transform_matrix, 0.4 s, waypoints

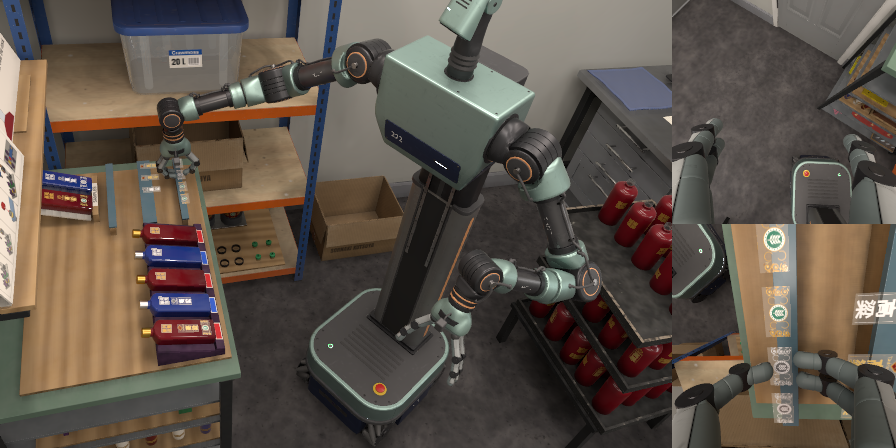R 367 -659 46, -5 3 -100, 86 -50 -6, 20, tips 0 -19 131, 12 17 130, -12 19 131. L 421 310 212, 43 0 -90, 0 -100 0, 126, tips 0 75 145, 12 -74 147, -12 -74 147. Base. Camera 1190 547 1331, -58 -41 -71, -67 73 13
right matrix: 0.502 0.863 -0.053 0.367 0.865 -0.501 0.026 -0.659 -0.004 -0.058 -0.998 0.046; gripper: 0.020; thumb: 0.000 -0.019 0.131; index: 0.012 0.017 0.130; middle: -0.012 0.019 0.131
left matrix: 0.901 0.003 0.433 0.421 0.003 -1.000 0.000 0.310 0.433 0.002 -0.901 0.212; gripper: 0.126; thumb: 0.000 0.075 0.145; index: 0.012 -0.074 0.147; middle: -0.012 -0.074 0.147
base: 0.000 0.000 0.000

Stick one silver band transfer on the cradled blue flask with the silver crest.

right matrix: 0.502 0.859 -0.104 0.367 0.865 -0.499 0.054 -0.659 -0.005 -0.117 -0.993 0.047; gripper: 0.015; thumb: 0.000 -0.015 0.129; index: 0.012 0.018 0.131; middle: -0.012 0.016 0.130
left matrix: 0.901 0.003 0.433 0.421 0.003 -1.000 0.000 0.309 0.433 0.002 -0.901 0.212
